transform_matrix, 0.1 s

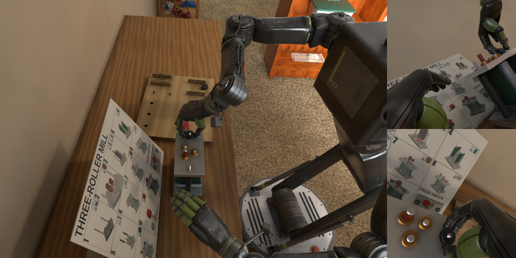R 550 -23 159, 0 0 -100, 91 -42 0, 20, tips 13 29 124, 26 64 126, 7 64 125, -10 42 56, -22 41 51. L 581 207 106, 44 -67 -59, -42 43 -80, 96, tips 15 12 123, 21 -106 124, 4 -106 125, -13 -107 122, -28 -104 102. Base. Camera 668 555 839, -14 -65 -74, -99 16 5
right matrix: 0.423 0.906 0.004 0.550 0.906 -0.423 -0.002 -0.023 0.000 0.005 -1.000 0.159; gripper: 0.020; thumb: 0.013 0.029 0.124; index: 0.026 0.064 0.126; middle: 0.007 0.064 0.125; ring: -0.010 0.042 0.056; little: -0.022 0.041 0.051
left matrix: -0.796 -0.418 0.438 0.581 -0.598 0.433 -0.674 0.207 0.092 -0.798 -0.595 0.106; gripper: 0.096; thumb: 0.015 0.012 0.123; index: 0.021 -0.106 0.124; middle: 0.004 -0.106 0.125; ring: -0.013 -0.107 0.122; little: -0.028 -0.104 0.102
base: 0.000 0.000 0.000

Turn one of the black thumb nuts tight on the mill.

right matrix: 0.560 0.829 0.003 0.549 0.829 -0.560 -0.004 -0.025 -0.001 0.004 -1.000 0.158; gripper: 0.004; thumb: 0.020 0.065 0.108; index: 0.021 0.044 0.118; middle: 0.005 0.048 0.117; ring: -0.011 0.043 0.056; little: -0.022 0.042 0.051
left matrix: -0.796 -0.418 0.438 0.581 -0.599 0.435 -0.673 0.207 0.090 -0.798 -0.596 0.107
